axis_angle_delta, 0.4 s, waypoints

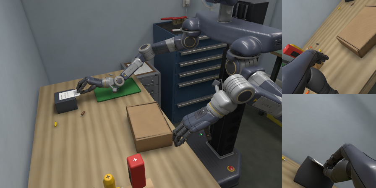R 785 -224 880, 89 2 -46, 46 2 89, 0, tips 16 39 124, 21 51 126, 4 52 125, -13 50 122, -28 49 110. L 432 402 952, 0 0 -100, -94 34 0, 96, tips 15 12 123, 21 -105 124, 4 -107 125, -13 -106 122, -28 -102 104. Base. Camera 751 837 1480, -25 -80 -54, -94 34 -6

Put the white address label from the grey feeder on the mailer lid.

right position: 0.2 0.1 0.6; rotation: 0.09 0.96 0.25 0.3; thumb: 0.5 3.9 -2.3; index: -0.3 -2.6 -1.4; middle: 0.1 -1.0 -0.6; ring: 0.2 -0.7 -0.4; little: 0.0 -0.1 0.0
left position: 0.0 0.0 0.0; thumb: 0.0 0.0 0.0; index: 0.0 -0.1 0.0; middle: 0.0 0.0 0.0; ring: 0.0 0.0 0.0; little: -0.1 -0.3 -0.2
base: 0.0 0.0 0.0
